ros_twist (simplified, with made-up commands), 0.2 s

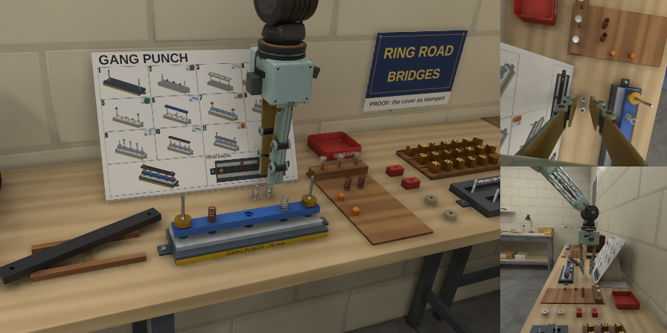R 915 280 68, 0 -1 -100, -100 0 0, 32. Camera 142 645 533, 81 -33 -48, -35 -94 6

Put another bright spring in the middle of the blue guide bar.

twist: {linear: {x: 0.000, y: 0.001, z: -0.055}, angular: {x: 0.00, y: 0.00, z: 0.00}}
gripper: {position: 0.032}
